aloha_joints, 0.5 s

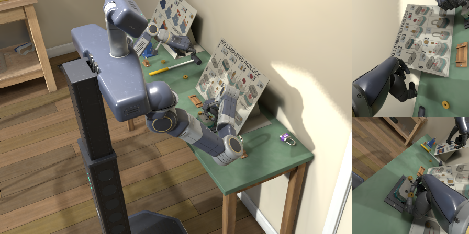R joints 16 50 -75 78 73 -65 -45, 429 74 56, 0 0 -100, -9 100 0, 8, tips 18 31 106, 19 64 109, 6 45 70, -10 42 62, -22 40 56. L joints 81 39 -47 93 72 -76 -75, 496 426 183, 49 13 -86, -64 73 -25, 14, tips 17 -26 106, 17 -68 108, 7 -43 74, -10 -40 66, -22 -39 59. Torso joints 660. Base. Camera -298 -1254 1346, 30 71 -64, 90 -42 -5
[1.421, 0.674, -0.820, 1.615, 1.263, -1.328, -1.313, 0.15, 0.017, -0.026, 0.106, 0.017, -0.068, 0.108, 0.007, -0.043, 0.074, -0.010, -0.040, 0.066, -0.022, -0.039, 0.059, 0.284, 0.874, -1.313, 1.358, 1.281, -1.141, -0.792, 0.09, 0.018, 0.031, 0.106, 0.019, 0.064, 0.109, 0.006, 0.045, 0.070, -0.010, 0.042, 0.062, -0.022, 0.040, 0.056, 0.660, 0.000, 0.000, 0.000]

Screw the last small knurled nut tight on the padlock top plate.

[1.421, 0.674, -0.819, 1.614, 1.263, -1.328, -1.313, 0.15, 0.017, -0.026, 0.106, 0.017, -0.068, 0.108, 0.007, -0.044, 0.073, -0.010, -0.040, 0.066, -0.021, -0.040, 0.059, 0.283, 0.874, -1.313, 1.358, 1.281, -1.141, -0.791, 0.00, 0.011, 0.040, 0.105, 0.025, 0.052, 0.106, 0.006, 0.045, 0.070, -0.010, 0.042, 0.062, -0.022, 0.040, 0.056, 0.660, 0.000, 0.000, 0.000]
